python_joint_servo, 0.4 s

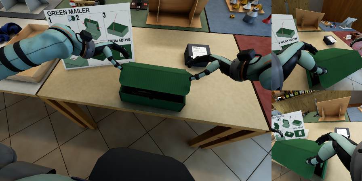R joints 37 56 -18 129 88 -74 102, 449 -110 231, -11 79 -60, 98 1 -18, 62, tips 13 2 105, 18 77 105, 3 77 105. L joints 46 74 -35 125 95 -50 89, 457 129 230, -17 -78 -60, -98 7 18, 63, tips 12 -1 104, 17 -77 105, 3 -77 105. Torso joints 228. Base. Head 11 50. Camera 141 15 558, 51 12 -85, 19 -98 -3
right.servo_j([0.637, 0.978, -0.319, 2.249, 1.532, -1.291, 1.782])
right.gripper.move(0.062)
right.move_thumb(0.013, 0.002, 0.105)
right.move_index(0.018, 0.077, 0.105)
right.move_middle(0.003, 0.077, 0.105)
left.servo_j([0.802, 1.290, -0.603, 2.179, 1.651, -0.870, 1.550])
left.gripper.move(0.063)
left.move_thumb(0.012, -0.001, 0.104)
left.move_index(0.017, -0.077, 0.105)
left.move_middle(0.003, -0.077, 0.105)
torso.move(0.228)
base.move(0.000, 0.000, 0.000)
head.move(0.190, 0.872)

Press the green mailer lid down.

right.servo_j([0.609, 0.960, -0.318, 2.269, 1.477, -1.274, 1.770])
right.gripper.move(0.063)
right.move_thumb(0.013, 0.001, 0.105)
right.move_index(0.018, 0.077, 0.106)
left.servo_j([0.783, 1.280, -0.603, 2.201, 1.585, -0.853, 1.571])
left.move_thumb(0.013, -0.001, 0.105)
left.move_index(0.017, -0.077, 0.104)
